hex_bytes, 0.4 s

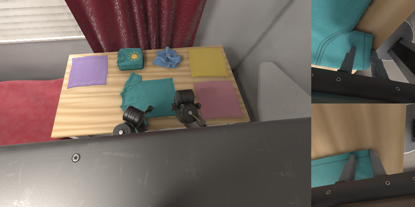R 127 754 278, -1 100 4, 9 4 -100, 30. L -80 752 196, 4 100 6, 51 3 -86, 32. Base. Camera 1618, 0 91 41, 100 0 0

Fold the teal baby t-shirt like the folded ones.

7FE7CF7F87E77FC7FFD957F47D0803800800800D5C800800800
